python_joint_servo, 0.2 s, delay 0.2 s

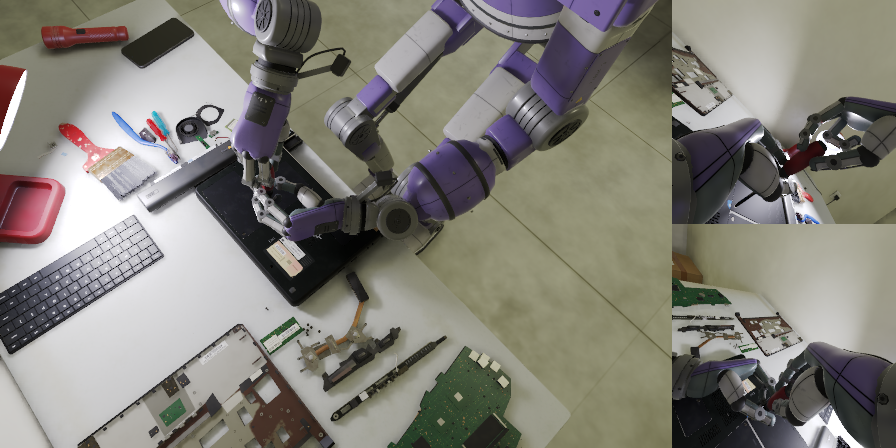R joints 67 34 -65 127 13 -77 49, 430 -9 156, 3 3 -100, 90 43 4, 12, tips 16 34 123, 23 59 124, 7 63 124, -10 37 59. L joints 22 4 -11 85 124 -36 -42, 439 -14 107, 21 -98 -2, -98 -21 -5, 10, tips 16 -30 125, 21 -54 126, 4 -55 125, -10 -35 99. Torso joints 232. Base. Camera 655 340 788, -35 -30 -89, -76 65 8
right.servo_j([1.170, 0.589, -1.133, 2.209, 0.230, -1.348, 0.857])
right.gripper.move(0.012)
right.move_thumb(0.016, 0.034, 0.123)
right.move_index(0.023, 0.059, 0.124)
right.move_middle(0.007, 0.063, 0.124)
right.move_ring(-0.010, 0.037, 0.059)
left.servo_j([0.388, 0.062, -0.195, 1.479, 2.173, -0.632, -0.739])
left.gripper.move(0.010)
left.move_thumb(0.016, -0.030, 0.125)
left.move_index(0.021, -0.054, 0.126)
left.move_middle(0.004, -0.055, 0.125)
left.move_ring(-0.010, -0.035, 0.099)
torso.move(0.232)
base.move(0.000, 0.000, 0.000)

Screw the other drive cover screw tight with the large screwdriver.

right.servo_j([1.044, 0.272, -1.081, 2.107, -0.194, -1.888, 1.323])
right.gripper.move(0.000)
right.move_thumb(0.016, 0.060, 0.112)
right.move_index(0.021, 0.047, 0.119)
right.move_middle(0.006, 0.048, 0.117)
right.move_ring(-0.010, 0.038, 0.059)
left.servo_j([0.387, 0.064, -0.198, 1.485, 2.171, -0.627, -0.736])
left.gripper.move(0.009)
left.move_thumb(0.015, -0.030, 0.125)
left.move_index(0.021, -0.054, 0.125)
left.move_ring(-0.010, -0.035, 0.098)
torso.move(0.231)
